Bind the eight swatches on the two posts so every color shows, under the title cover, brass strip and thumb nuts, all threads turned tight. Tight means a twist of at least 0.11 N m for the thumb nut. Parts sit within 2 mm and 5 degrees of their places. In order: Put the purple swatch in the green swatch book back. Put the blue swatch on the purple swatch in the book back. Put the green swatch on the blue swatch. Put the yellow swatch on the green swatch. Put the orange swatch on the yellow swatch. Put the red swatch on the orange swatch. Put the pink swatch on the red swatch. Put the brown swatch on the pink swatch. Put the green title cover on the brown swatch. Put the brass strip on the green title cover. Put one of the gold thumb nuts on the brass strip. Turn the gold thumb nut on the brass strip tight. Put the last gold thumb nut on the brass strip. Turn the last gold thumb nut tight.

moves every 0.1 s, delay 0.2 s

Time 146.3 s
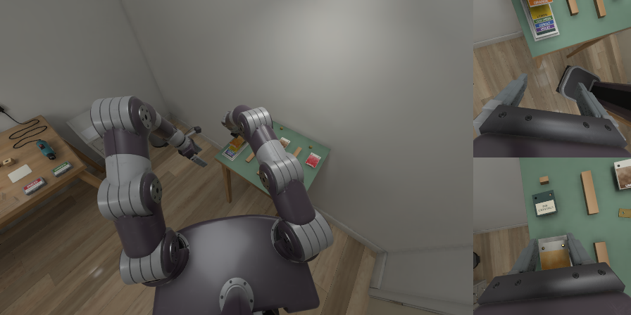C556 R511675411531587539579500439057e514583336 L458665362543590508538490408094e440558314

R500505498
R500505499
R500505499
R501507499
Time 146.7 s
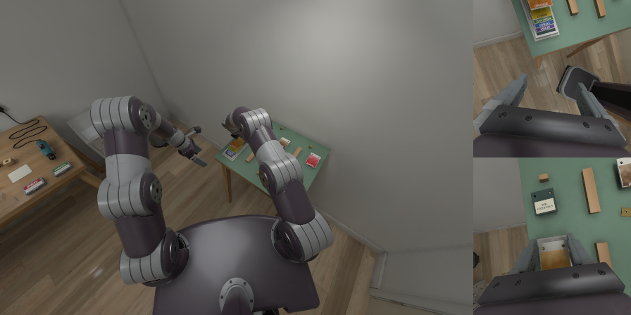C556 R511677411531586540579500439057e514584337 L458665362543590508538490408094e440558314

R501500500
hold
hold
hold
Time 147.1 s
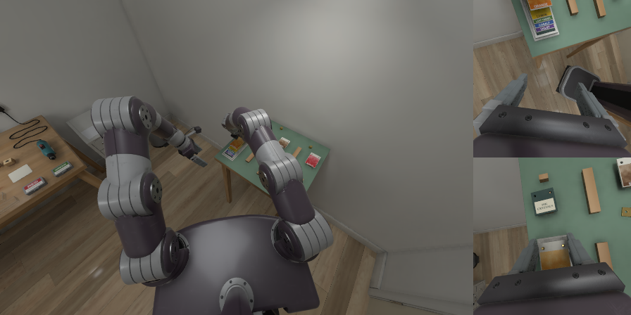C555 R511677411531586540579500439057e514585337 L458665362543590508538490408094e440558315

R500497498
hold
hold
hold
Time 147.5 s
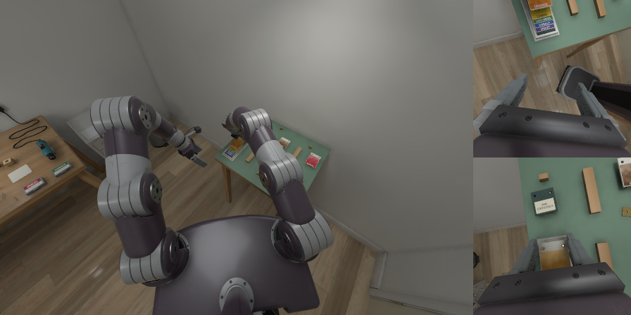C556 R511677411531587540579500439057e514585337 L458665362543590508538490408094e440558314

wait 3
R501500499
R501502499
R501503499
R500504499
R500504499
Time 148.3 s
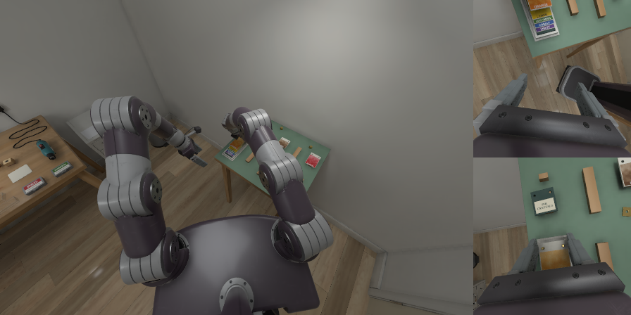C556 R512678411531587540579500439057e514585337 L458665362543590508538490408094e440558314

R500504499
R501504499
R501504499
hold
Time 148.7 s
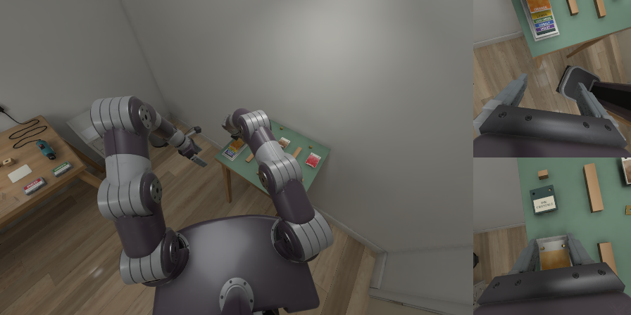C556 R511680411531587540579500439057e514587337 L458665362543590508538490408094e440558314

hold
hold
R500499499500500500518
hold
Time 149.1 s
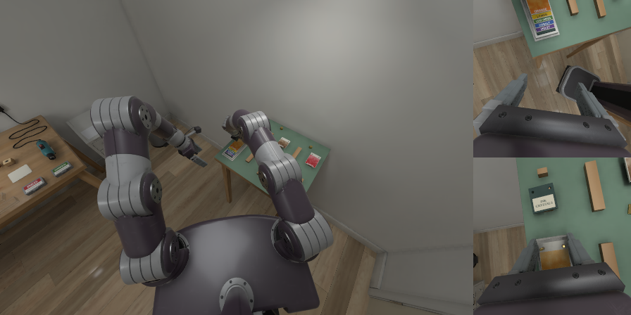C556 R511681411531587540579500439057e514588338 L458665362543590508538490408094e440558314

hold
hold
R501496499
R501486498
R505477497
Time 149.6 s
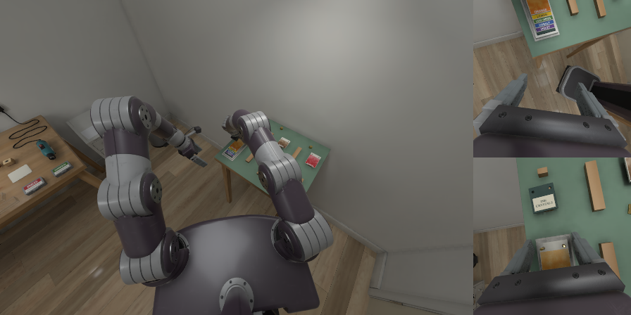C556 R511681411531587539579500439075e514588338 L458665362543590508538490408094e440558314

R516472494
R530475491
R543485487
R550496484
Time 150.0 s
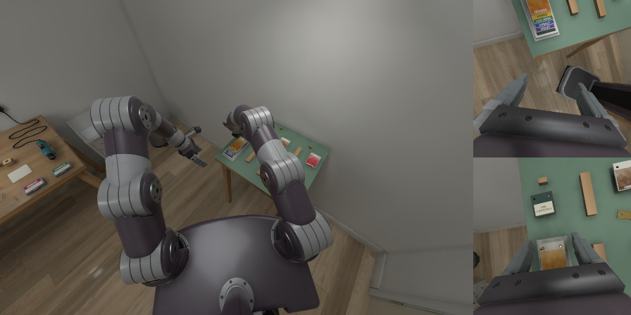C556 R514673410531586540579500439075e516580336 L458665362543590508538490408094e440558314

R553502484
R553503484
R553503484
R553503484500501500500
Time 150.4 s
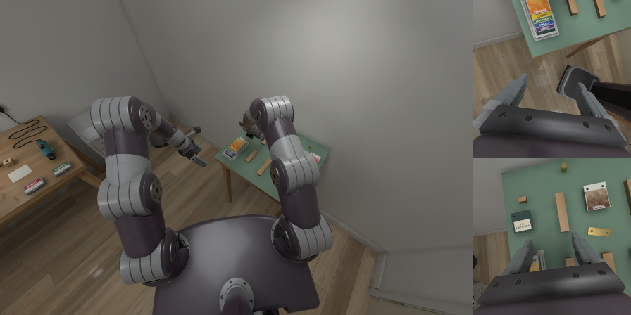C556 R534670405530587540579500439075e527571334 L458665362543590508538490408094e440558314

R552503483
R552503483
R553503483
R553503484
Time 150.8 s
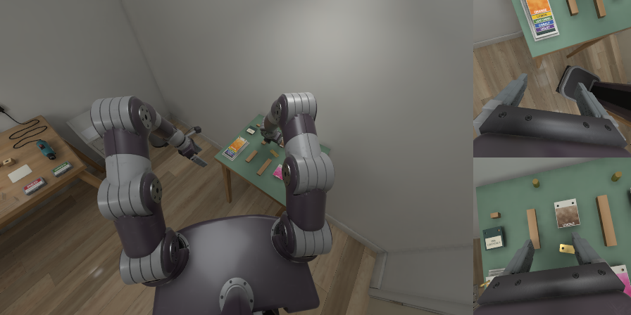C556 R553672399530587540579501439075e540567332 L458665362543590508538490408094e440558314

R552503484
R552503484
R552503484500501500500
R551503484
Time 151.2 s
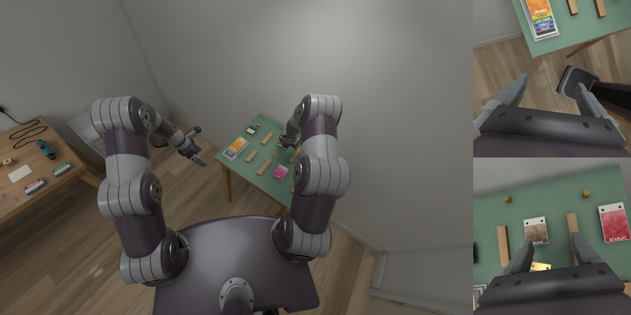C556 R579674392530587540579500439075e554567329 L458665362543590508538490408094e440558315

R549503484
R546503486
R538504488
R530504490
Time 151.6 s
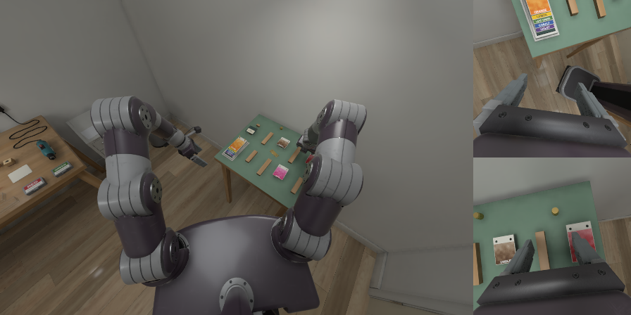C556 R601676385530587539579501438075e568569325 L458665362543590508538490408094e440558315

R519503494
R510503496
hold
hold
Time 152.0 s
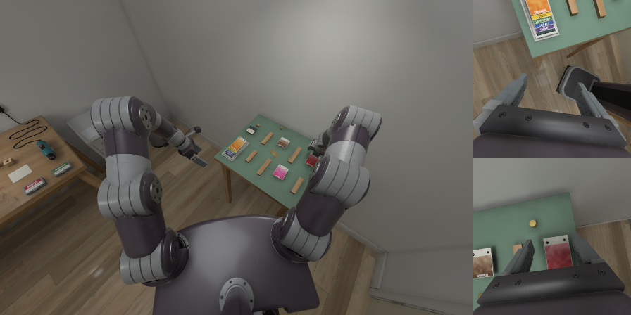C556 R614678381530587539578501438075e575571323 L458665362543590508538490408094e440558315

R499499499
hold
hold
hold
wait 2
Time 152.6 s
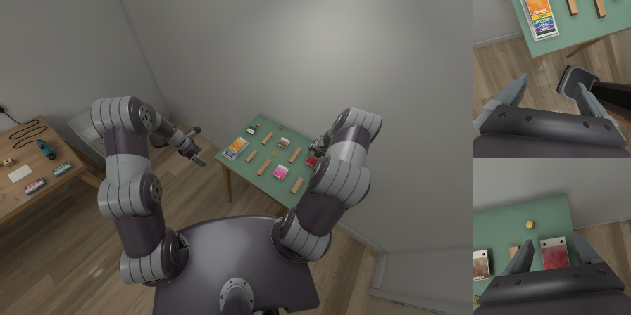C556 R616679381531587539578500438075e576572323 L458665362543590508538490408094e440558315

R498498499
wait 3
R500506500
R501513502
R502515503
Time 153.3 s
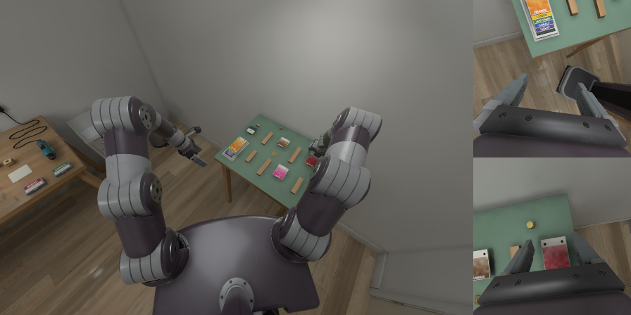C556 R615679381531587539578500438075e576572323 L458665362543590508538490408094e440558315

R501511502
R500505501
hold
hold
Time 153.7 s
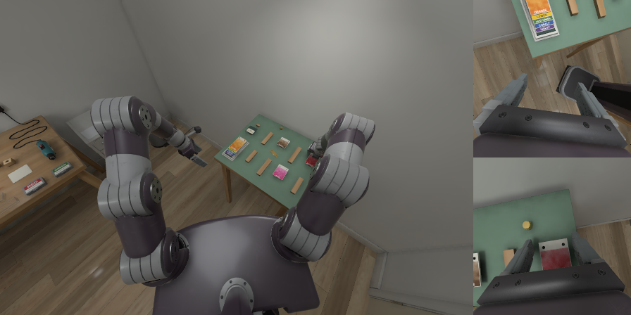C556 R616685382531587539578500438075e577578324 L458665362542590508538490408094e440558314

hold
R500499499500500500460
R500499499500500500460
R499499498500500500460
R499499498500500500490
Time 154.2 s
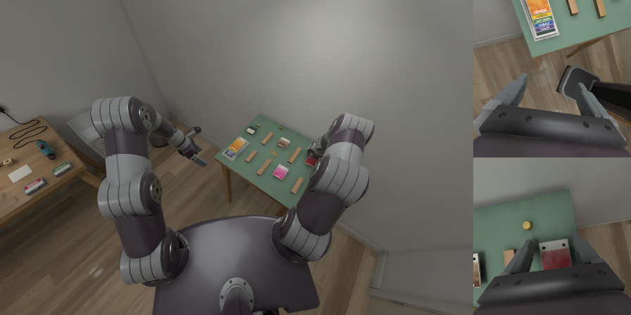C556 R616685383531587539578500438075e577578325 L458665362543590508538490408094e440558315

R499497499500500500490
R499488499500500500490
R496479500
R482473503
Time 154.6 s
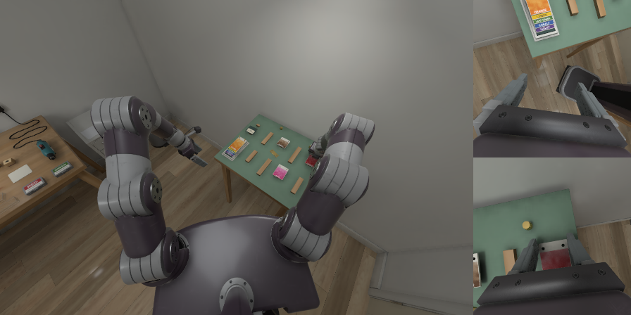C556 R616684383531587539578500438057e577578325 L458665362543590508538490408094e440558315

R466475507
R455481510
R449489512
R447493513500500500500
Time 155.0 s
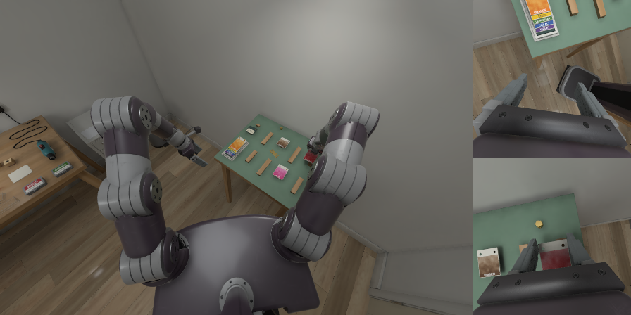C556 R609675385531587539578500438057e572568325 L458665362542590508538490408094e440558315

R445494513
R446495513
R446497513
R446498513
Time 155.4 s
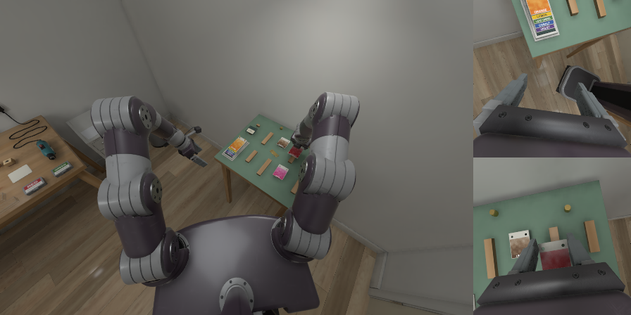C556 R587671390531587539578500438057e559564328 L458665362542590508538490408094e440558314

R447499513
R447499513
R446499514
R447499514
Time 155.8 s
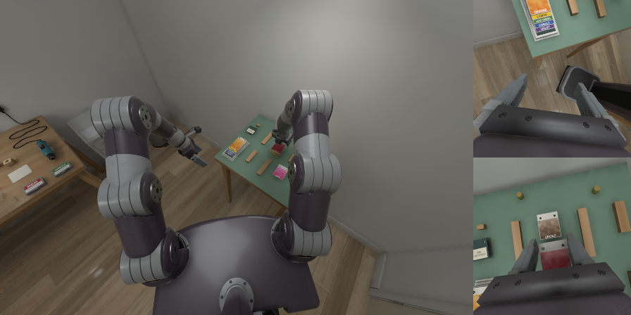C556 R564670396531587539578500438057e545565332 L458665362542590508538490408094e440558314

R447499513
R447499513
R447499514
R449499513
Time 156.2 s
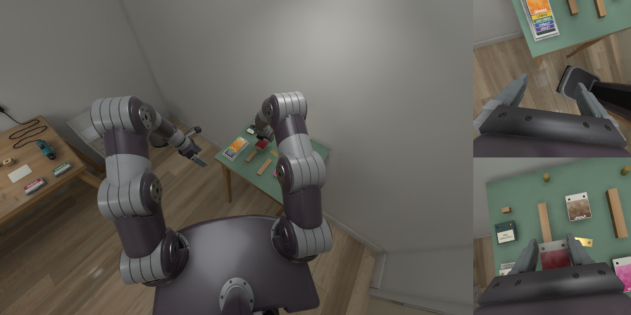C556 R544670402531587539578500438057e531568334 L458665362543590508538490408094e440558314

R452500512
R460502510
R471505507
R483507504
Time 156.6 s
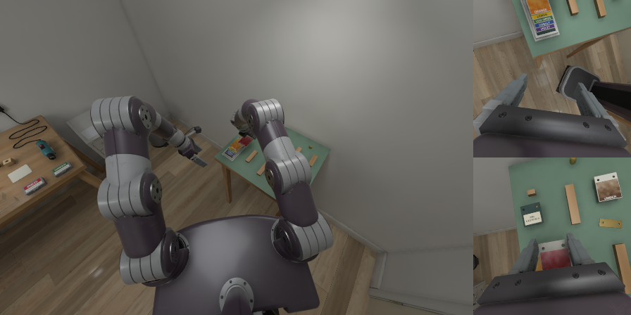C556 R520671408531587539578500438057e519576335 L458665362543590508538490408094e440558314

R494509501501500500500
R499506500
hold
R501499499
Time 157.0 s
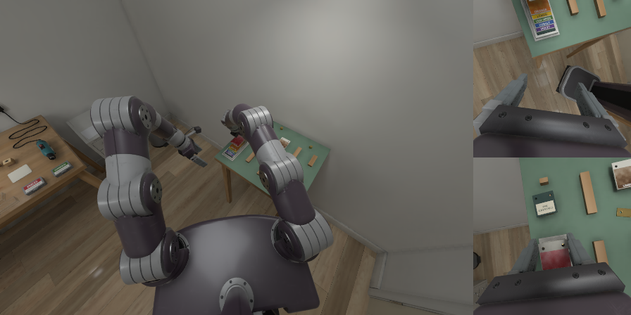C556 R511674411531587539578500438057e514582336 L458665362543590508538490408094e440558314

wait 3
R502499499
hold
R502499499
hold
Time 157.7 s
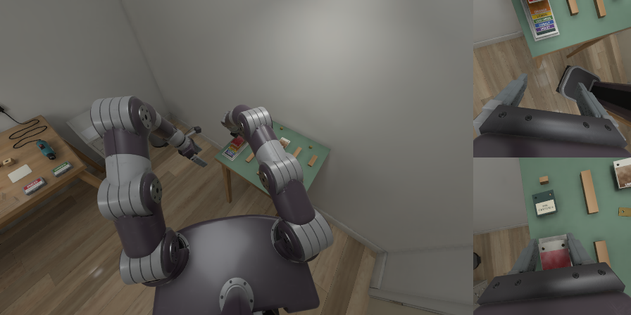C556 R511674411531587539578500438057e514583336 L458665362543590508538490408094e440558314

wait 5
R501500499
R501501499500501500500
R501502499
R500503499
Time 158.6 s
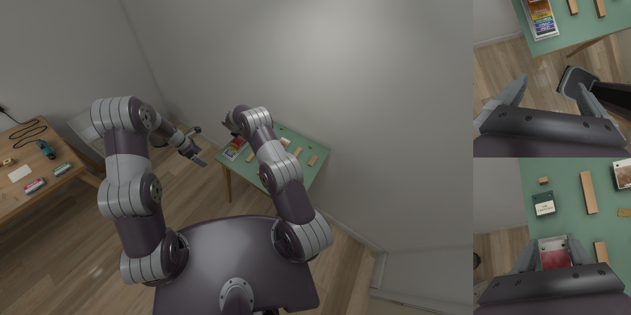C556 R512675411531587539578500438057e515583336 L458665362543590508538490408094e440558314

R500504499
R501504499
R501504499
R501504499
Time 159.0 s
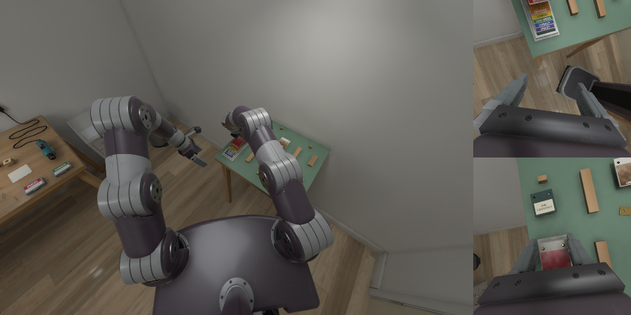C556 R512676411531587539578500437057e514584337 L458665362543590508538490408094e440558314

R500505499
R500507499
R500500499
hold
